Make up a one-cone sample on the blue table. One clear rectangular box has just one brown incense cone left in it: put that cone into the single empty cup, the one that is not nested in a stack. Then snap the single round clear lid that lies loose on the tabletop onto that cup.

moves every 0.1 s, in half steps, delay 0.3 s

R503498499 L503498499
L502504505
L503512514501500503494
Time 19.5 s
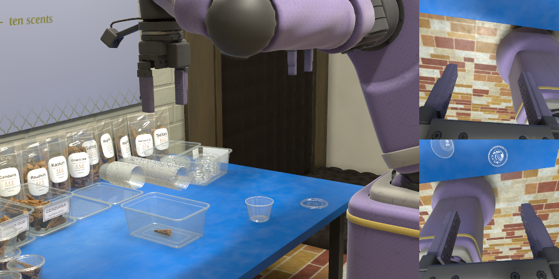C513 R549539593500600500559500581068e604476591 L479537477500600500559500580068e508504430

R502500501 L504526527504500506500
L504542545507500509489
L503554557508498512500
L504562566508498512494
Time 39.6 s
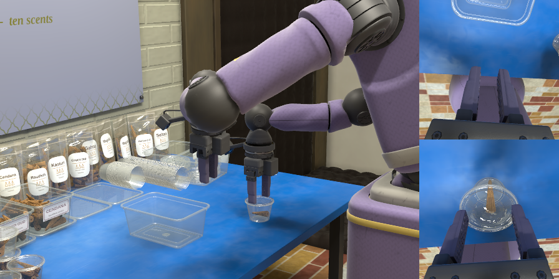C513 R523608571499600500559500581048e579555565 L495583530499599515557488581018e498534467

hold
R504502500
R505494498500500500520
R512486492
R520482487
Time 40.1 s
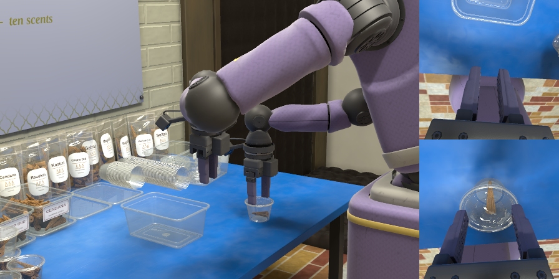C513 R523609571500600500559500581048e579555565 L495583530499599515557488581018e498534467

R524492484
R524506484
R515514489
R505516498
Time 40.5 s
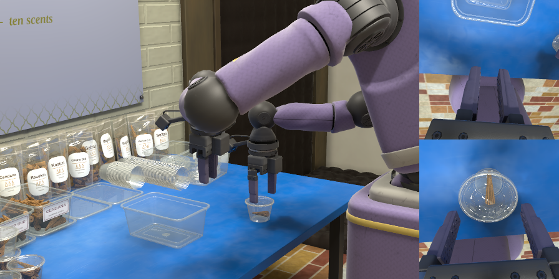C513 R526607569500600500559500581068e582556565 L495583530499599515557488581018e498534467

R497510503
R491500507
R486498509
R482498512
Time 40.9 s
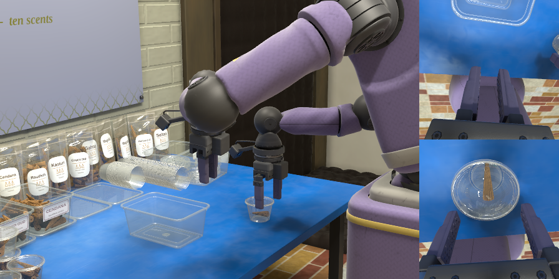C513 R528610567500600500559500581068e584557564 L495583530499599515557488581018e498534467

R481498514
R484498513
R493498508
hold
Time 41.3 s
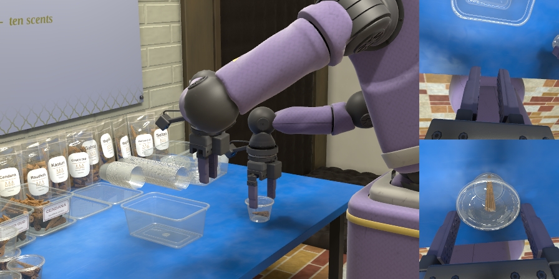C513 R524610570500600500559500581068e581556564 L495583530499599515557488581018e498534467

hold
R503498499500500500497
hold
hold
hold
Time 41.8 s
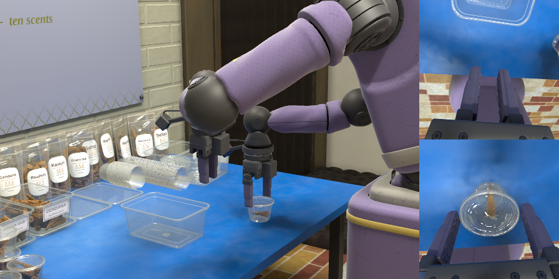C513 R522610571500600500559500581068e578555564 L495583530499599515557488581018e498534467

R501498498500500500497
hold
hold
R502494501500500500496
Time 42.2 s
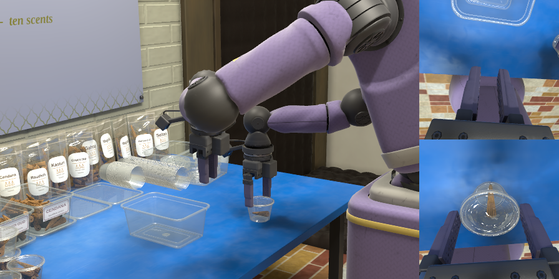C513 R522610571500600500559500581066e578555564 L495583530499599515557488581018e498534467

R502490501500500500508
R503488499
R503486499
hold
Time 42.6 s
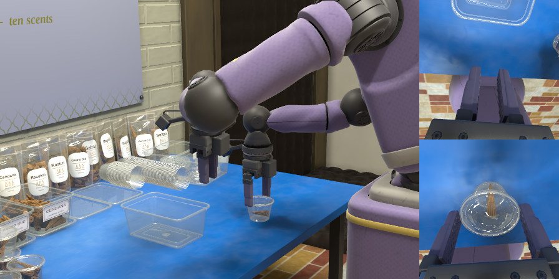C513 R522609571500600500559500581065e578555564 L495583530499599515557488581018e498534467

R502496501
hold
hold
hold
